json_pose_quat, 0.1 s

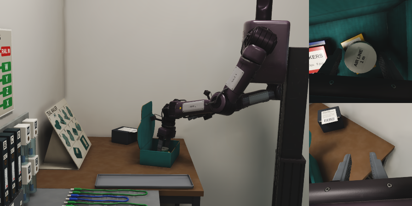R 374 -244 179, 75 -43 -50, -50 -87 0, 34. L 502 -50 42, 18 -5 -98, -31 -95 -1, 70. Base. Camera 204 1823 589, 18 -97 -16, -98 -19 3
{"right": {"position": [0.374, -0.244, 0.179], "rotation": [0.131, 0.837, -0.224, 0.482], "gripper": 0.034}, "left": {"position": [0.502, -0.050, 0.042], "rotation": [0.011, 0.983, -0.158, 0.092], "gripper": 0.070}, "base": [0.000, 0.000, 0.000]}

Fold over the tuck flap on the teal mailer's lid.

{"right": {"position": [0.385, -0.242, 0.182], "rotation": [0.114, 0.842, -0.199, 0.488], "gripper": 0.043}, "left": {"position": [0.503, -0.050, 0.056]}}
